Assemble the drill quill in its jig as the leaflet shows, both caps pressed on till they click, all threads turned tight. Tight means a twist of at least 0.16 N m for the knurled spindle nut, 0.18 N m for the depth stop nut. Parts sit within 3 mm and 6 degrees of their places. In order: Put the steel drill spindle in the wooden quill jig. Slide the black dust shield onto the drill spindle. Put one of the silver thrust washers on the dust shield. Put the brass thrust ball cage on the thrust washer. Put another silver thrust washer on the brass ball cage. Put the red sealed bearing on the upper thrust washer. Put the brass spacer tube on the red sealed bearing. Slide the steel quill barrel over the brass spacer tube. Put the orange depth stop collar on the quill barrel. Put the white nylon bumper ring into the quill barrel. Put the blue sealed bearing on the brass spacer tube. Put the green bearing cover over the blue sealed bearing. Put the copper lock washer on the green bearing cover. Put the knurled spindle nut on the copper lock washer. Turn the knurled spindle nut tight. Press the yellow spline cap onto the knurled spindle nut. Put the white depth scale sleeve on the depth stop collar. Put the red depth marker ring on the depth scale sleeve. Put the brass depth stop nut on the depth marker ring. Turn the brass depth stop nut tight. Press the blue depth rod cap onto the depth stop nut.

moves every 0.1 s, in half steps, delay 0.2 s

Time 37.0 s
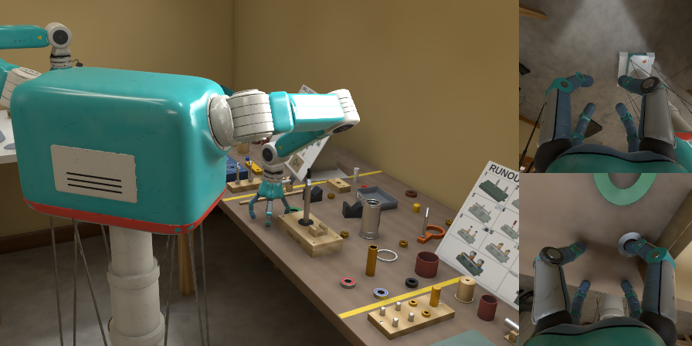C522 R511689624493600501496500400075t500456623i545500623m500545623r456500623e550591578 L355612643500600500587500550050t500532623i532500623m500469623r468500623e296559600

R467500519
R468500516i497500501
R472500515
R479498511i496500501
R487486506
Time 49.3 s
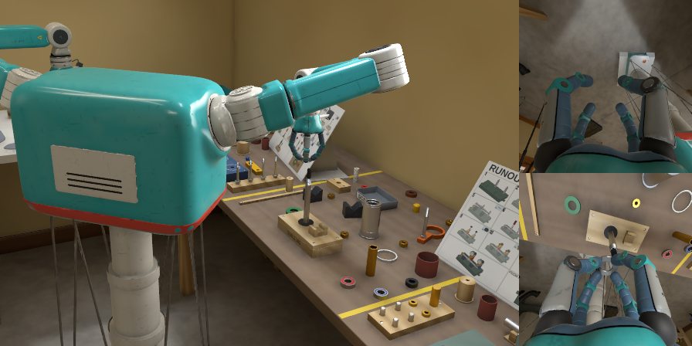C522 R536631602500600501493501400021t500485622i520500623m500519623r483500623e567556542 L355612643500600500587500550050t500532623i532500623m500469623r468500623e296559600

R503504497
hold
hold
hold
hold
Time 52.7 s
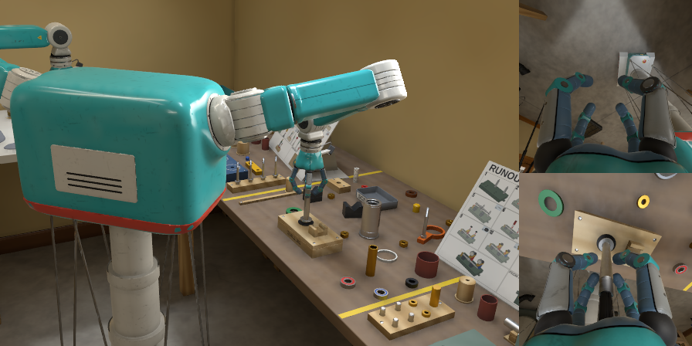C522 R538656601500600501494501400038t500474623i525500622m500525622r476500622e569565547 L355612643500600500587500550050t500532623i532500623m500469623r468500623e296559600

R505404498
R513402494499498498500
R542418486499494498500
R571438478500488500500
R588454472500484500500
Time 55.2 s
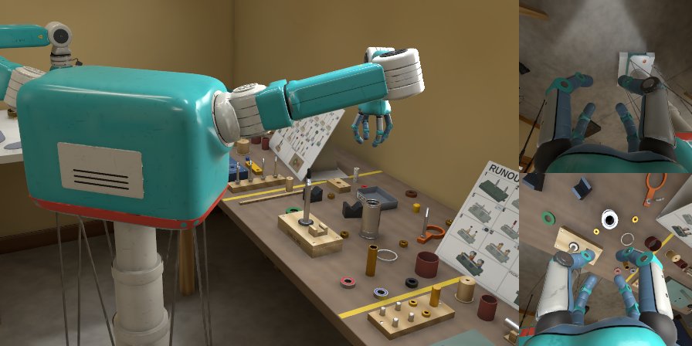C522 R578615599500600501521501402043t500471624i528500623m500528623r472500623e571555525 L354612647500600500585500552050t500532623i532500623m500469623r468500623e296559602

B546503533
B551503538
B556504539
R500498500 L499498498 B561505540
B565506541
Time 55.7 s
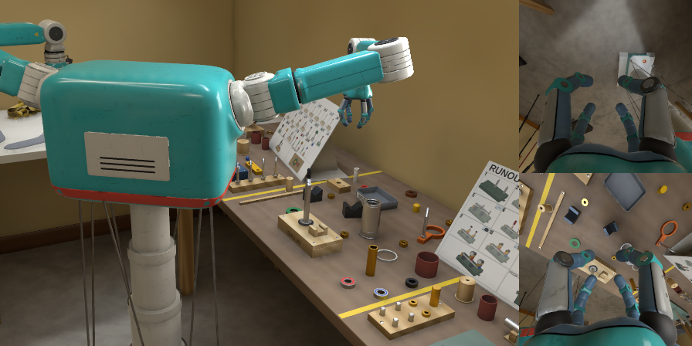C522 R573615643500600501535501406043t500471624i528500623m500528623r472500623e576555566 L344612659500600500577500563050t500532623i532500623m500469623r468500623e294559606

B567506543
B570507543
B572508540
B573508537
B573508537
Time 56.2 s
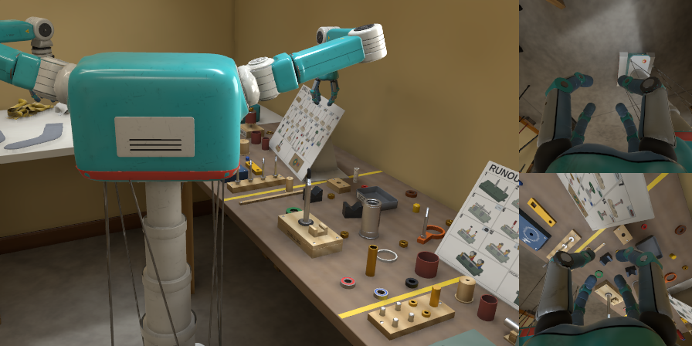C522 R557615700500600501551501414043t500471624i528500623m500528623r472500623e574555631 L330612673500600500564500577050t500532623i532500623m500469623r468500623e290559612

B572509536
B571510534
B569511533
B566511532
B563512529
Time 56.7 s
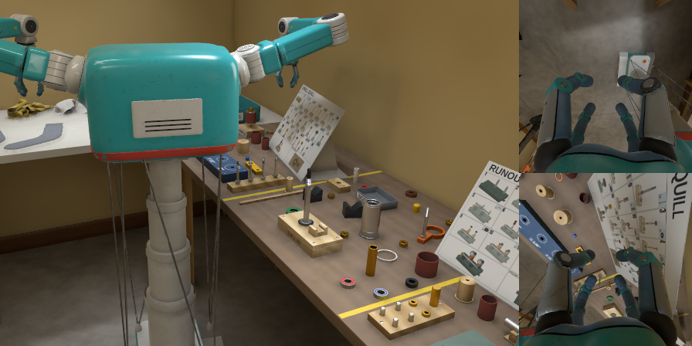C522 R524615769500600500569501428043t500471624i528500623m500528623r472500623e559555698 L309612691500600500545500589050t500532623i532500623m500469623r468500623e284559622

B560513525
B556513522
B551514520
B545515515
R504496494 L504496498 B540515509
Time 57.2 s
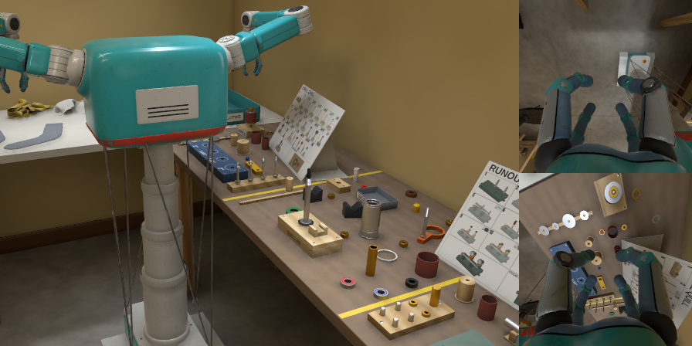C522 R488615816500600500581500441043t500471624i528500623m500528623r472500623e534555754 L290612702500600500529500596050t500532623i532500623m500469623r468500623e278559629

B534516504
B528516500
L502496495 B522517496
B516517490
B509518484
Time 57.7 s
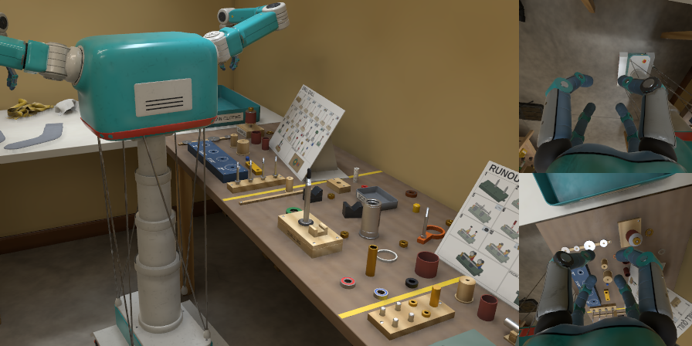C522 R465615840500600500587500450043t500471624i528500623m500528623r472500623e515555785 L279612707500600500519500598050t500532623i532500623m500469623r468500623e274559633

hold
R505496496
hold
hold
hold
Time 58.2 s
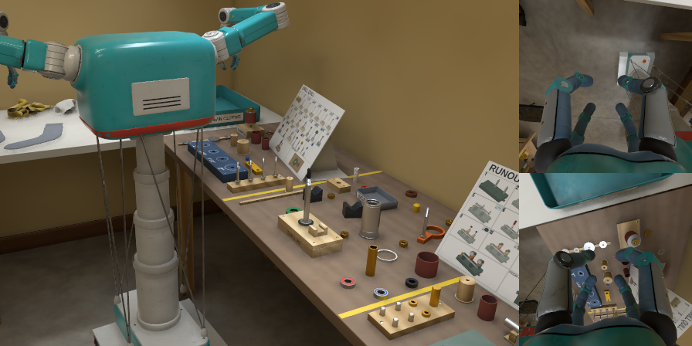C522 R467615840500600500585501448043t500471624i528500623m500528623r472500623e514555786 L278612711500600500521500598050t500532623i532500623m500469623r468500623e270559638

hold
R502498499
hold
hold
hold
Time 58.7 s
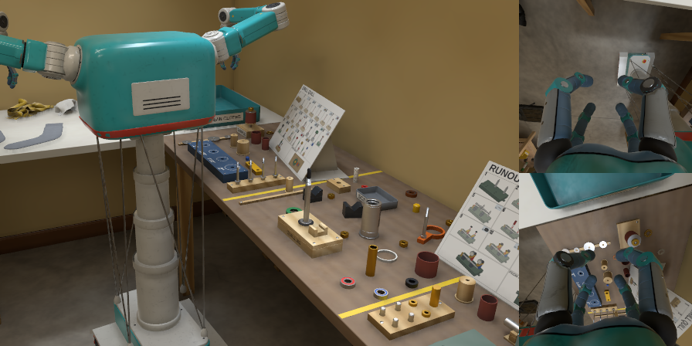C522 R467615840500600500585501448043t500471624i528500623m500528623r472500623e514555786 L277612711500600500521500598050t500532623i532500623m500469623r468500623e270559638

R515510500500498500500 B500500500
R531524502500496500500
R552540503500494500500
R565554509500492500500
R572562510500490500500
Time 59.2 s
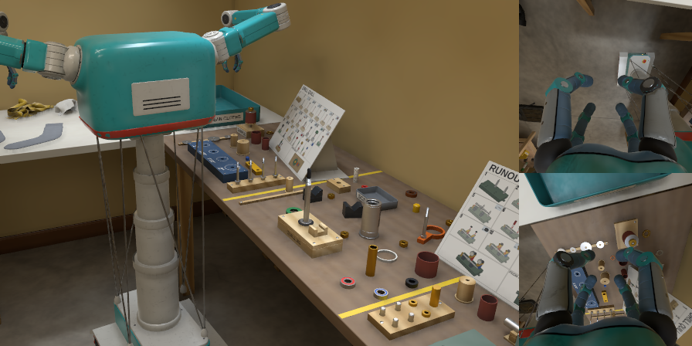C522 R471619840500600500586501450043t500471624i528500623m500528623r472500623e516556785 L278612711500600500521500598050t500532623i532500623m500469623r468500623e270559638

R578566509500488500500
R582566508500488500500
R580568508500488500500
R579568511502488499500
R578570509502488499500
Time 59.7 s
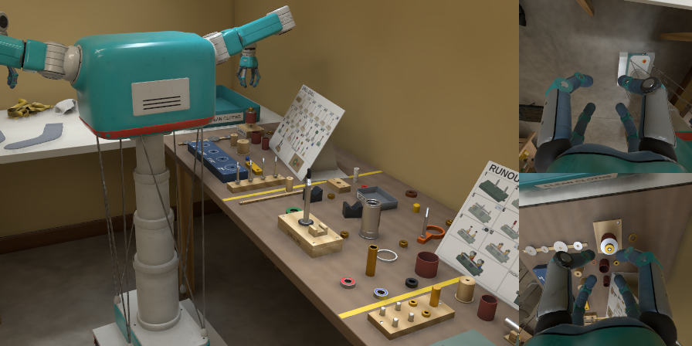C522 R491637843500600500591500458043t500471624i528500623m500528623r472500623e519559782 L278612711500600500521500598050t500532623i532500623m500469623r468500623e270559638

R573574507500490500500
R566580506500490500500
R555586506500490500500
R544592505500492500500e478540534
R527588501e475540533
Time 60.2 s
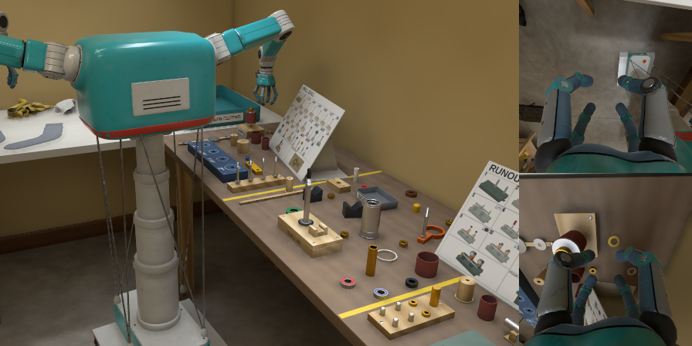C522 R511657845500600500595500468043t500471624i528500623m500528623r472500623e518564785 L277612711500600500521500598050t500532623i532500623m500469623r468500623e270559638

R513576501502498499500
R504560498
R501542497
R499524498
R500512500
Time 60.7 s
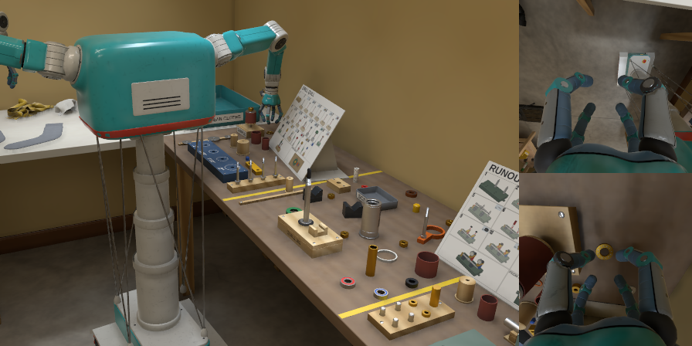C522 R516678846500600500596500471043t500471624i528500623m500528623r472500623e513575793 L277612711500600500521500598050t500532623i532500623m500469623r468500623e270559638

hold
hold
R499498498
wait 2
R501514497
R500530496501500502500
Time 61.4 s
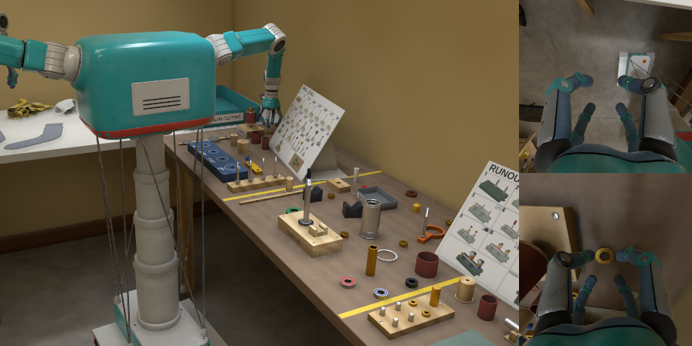C522 R516681846500600500596500471043t500471624i528500623m500528623r472500623e512577794 L277612711500600500521500598050t500532623i532500623m500469623r468500623e270559638

R500536496
R500532496
R498524496
R500514500
R500506500
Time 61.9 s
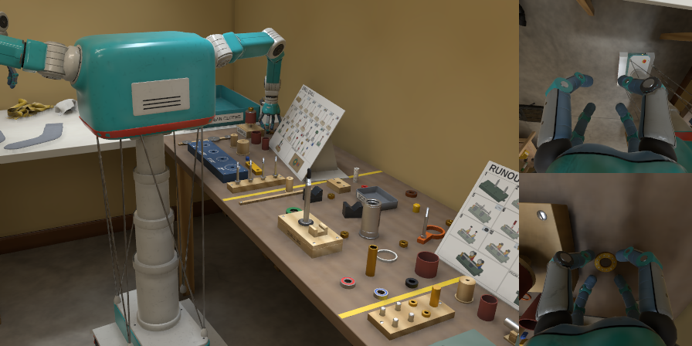C522 R516688845500600500596500471043t500471624i528500623m500528623r472500623e511583795 L277612711500600500521500598050t500532623i532500623m500469623r468500623e270559638

Rt500501499
Rm500501500
hold
Rt500504500i496500500m500497500r504500500
R499502498
R499500498499500498500t500504500i496500500m500496500
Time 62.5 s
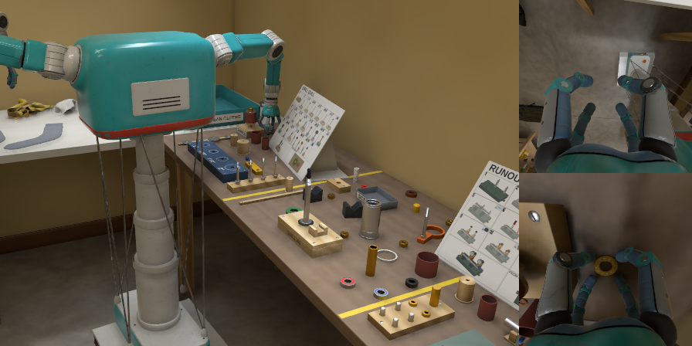C522 R516689845500600500596500471042t500472623i528500623m500528623r471500623e510584796 L277612711500600500521500598050t500532623i532500623m500469623r468500623e270559638

Rt500504500i495500500m500496500r504500500
Rt500504500m500496500r504500500
Rt500504500i496500500m500496500r504500500
Ri495500500m500496500r504500500
Rt500499500i501500500m500501500r504500500
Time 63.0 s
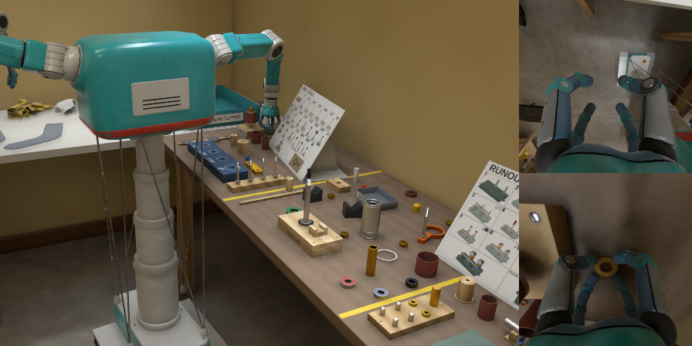C522 R516689846501600500596499471031t500479623i523500623m500523623r477500623e510584796 L277612711500600500521500598050t500532623i532500623m500469623r468500623e270559638

Ri501500500r505500500
Rt500506498i492500497m500492497r506500497
Rt500508498i490500497m500490497r508500497
Rt500507498
Rm500493498
Rt500504498i492500497m500493497
Rt500504499i491500497m500492497r508500497
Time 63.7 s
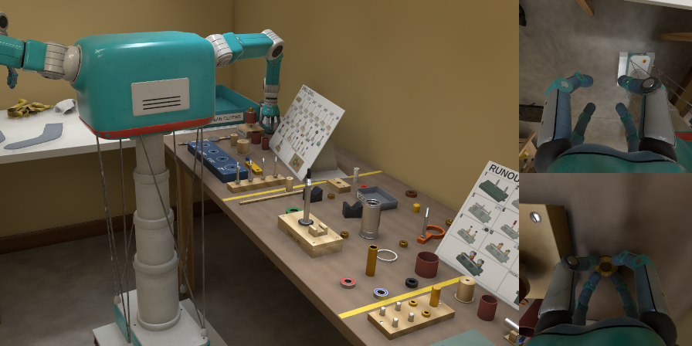C522 R516689846501600500596499471024t500482622i519500622m500519622r482500622e510583796 L277612711500600500521500598050t500532623i532500623m500469623r468500623e270559638

Rt500505498i490500496m500490496r509500496
Rt500506497i488500495m500489495r510500495
Ri487500494m500488495r511500495
Rt500507496i486500493m500486494r513500494
Rt500508496i484500493m500485493r514500493
Rt500509495i483500492m500484492r515500492
Rt500510495i482500491m500483491r516500491
R501502497t500511494i481500490m500481490r518500490
R501498497t500512494i480500489m500480490r519500490
R501494497t500513493i478500488m500479489r520500489
R501490497i477500488m500478488r521500488
R500484500t500514492i476500487m500477487r522500487
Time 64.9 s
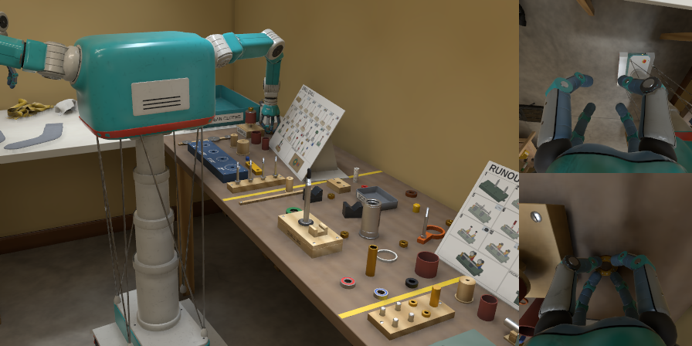C522 R516689845501600500596499471022t500484622i519500622m500519622r482500622e510583796 L277612711500600500521500598050t500532623i532500623m500469623r468500623e270559638

R500472500t500515491i475500485m500476486r523500486
R500458500t500516491i474500484m500475485r524500485
R502436499t500517490i473500483m500474484r525500484
R500416500i472500482m500473483r526500483
R496402502t500518489i471500481m500472482r527500482
